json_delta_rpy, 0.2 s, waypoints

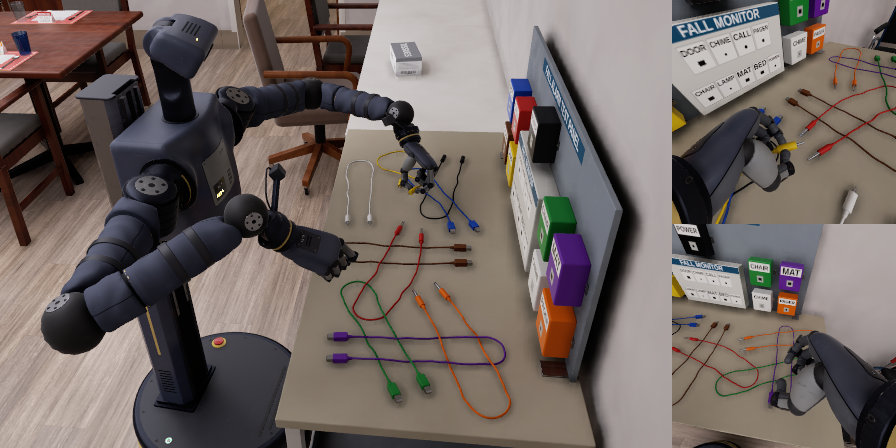R 440 -251 224, 3 50 -86, 100 -7 0, 14, tips 18 26 107, 18 67 108, 6 43 75, -10 40 67, -21 39 59. L 545 253 75, -18 -47 -87, -93 36 0, 1, tips 18 -34 106, 18 -56 108, 6 -45 63, -10 -42 56, -22 -42 51. Base. Camera 673 -1130 941, -20 80 -57, 98 22 -4

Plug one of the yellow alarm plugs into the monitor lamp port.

{"right": {"position": {"x": -0.2, "y": 0.3, "z": 0.0}, "thumb": {"thumb_x": 0.0, "thumb_y": -0.2, "thumb_z": 0.1}, "index": {"index_x": 0.0, "index_y": 0.1, "index_z": 0.1}, "middle": {"middle_x": 0.0, "middle_y": 0.0, "middle_z": 0.1}, "ring": {"ring_x": -0.1, "ring_y": 0.1, "ring_z": 0.2}, "little": {"little_x": 0.2, "little_y": 0.0, "little_z": -0.2}}, "left": {"position": {"x": 0.0, "y": 0.4, "z": 0.2}, "grip": 0.00, "thumb": {"thumb_x": 0.3, "thumb_y": -6.2, "thumb_z": -3.2}, "index": {"index_x": 1.1, "index_y": 6.4, "index_z": -3.5}, "middle": {"middle_x": 0.0, "middle_y": 0.0, "middle_z": -0.1}, "ring": {"ring_x": -0.5, "ring_y": 0.5, "ring_z": 0.7}, "little": {"little_x": 0.3, "little_y": 0.0, "little_z": -0.1}}, "base": {"forward": 0.0, "left": 0.0, "turn_left": -5.0}}
